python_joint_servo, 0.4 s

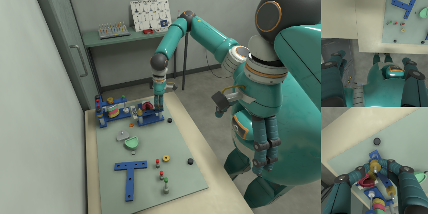R joints 112 100 -100 128 98 -73 -17, 372 -333 107, 1 0 -100, 41 91 0, 18, tips 0 -18 145, 12 17 146, -12 18 147. L joints 128 66 -54 106 -51 115 -7, 343 146 406, 0 0 -100, 0 -100 0, 126, tips 0 75 145, 12 -74 147, -12 -74 147. Torso joints 443. Base. Camera 565 336 707, -21 -72 -66, -95 30 -2
right.servo_j([1.950, 1.738, -1.740, 2.238, 1.710, -1.271, -0.288])
right.gripper.move(0.018)
right.move_thumb(0.000, -0.018, 0.145)
right.move_index(0.012, 0.017, 0.146)
right.move_middle(-0.012, 0.018, 0.147)
left.servo_j([2.236, 1.147, -0.948, 1.854, -0.892, 2.014, -0.115])
left.gripper.move(0.126)
left.move_thumb(0.000, 0.075, 0.145)
left.move_index(0.012, -0.074, 0.147)
left.move_middle(-0.012, -0.074, 0.147)
torso.move(0.443)
base.move(0.000, 0.000, 0.000)

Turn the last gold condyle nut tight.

right.servo_j([1.945, 1.730, -1.744, 2.243, 1.700, -1.267, 0.622])
right.gripper.move(0.003)
right.move_thumb(0.000, -0.006, 0.140)
right.move_index(0.012, 0.009, 0.144)
right.move_middle(-0.012, 0.007, 0.143)
left.servo_j([2.231, 1.146, -0.950, 1.855, -0.894, 2.011, -0.117])
torso.move(0.444)
